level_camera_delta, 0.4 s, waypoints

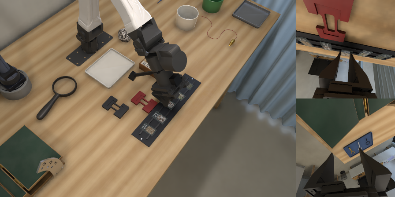R -325 671 62, 33 94 -3, 76 -25 60, 75. L 107 760 474, 45 81 -36, 61 2 79, 26. Camera 789, 5 84 54, 100 -6 0

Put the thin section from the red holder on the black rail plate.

R500500500 L502503499500500499499
